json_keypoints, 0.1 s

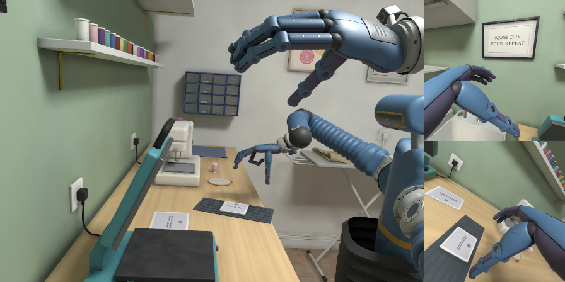R 586 -23 145, 33 13 -93, 94 2 34, 116, tips 15 -27 139, 24 111 142, 6 111 142, -9 32 70. L 436 721 512, 83 -18 -53, -45 -78 -43, 116, tips 15 27 139, 23 -111 142, 6 -111 142, -11 -111 137. Camera 369 1157 508, 31 -93 -20, -94 -33 6
{"right": {"points": [545.5, -38.4, 257.4, 521.6, -24.3, 122.3, 649.7, -21.4, 168.6], "thumb": [15.0, -27.1, 138.6], "index": [23.8, 111.1, 142.2], "middle": [6.2, 110.9, 142.1], "ring": [-8.7, 31.5, 70.4]}, "left": {"points": [336.9, 743.2, 575.9, 405.2, 668.0, 482.5, 466.7, 774.5, 541.0], "thumb": [15.1, 26.8, 138.8], "index": [23.1, -110.9, 142.2], "middle": [6.0, -110.8, 142.1], "ring": [-10.6, -111.5, 137.5]}}

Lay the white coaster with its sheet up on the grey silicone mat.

{"right": {"points": [542.5, -39.5, 261.2, 520.3, -24.6, 125.9, 647.8, -22.2, 173.8], "thumb": [14.9, -27.1, 139.0], "index": [23.7, 111.2, 142.3], "middle": [6.1, 111.2, 142.0], "ring": [-8.7, 31.5, 70.5]}, "left": {"points": [337.0, 743.3, 575.7, 405.4, 668.2, 482.3, 466.8, 774.7, 540.9]}}
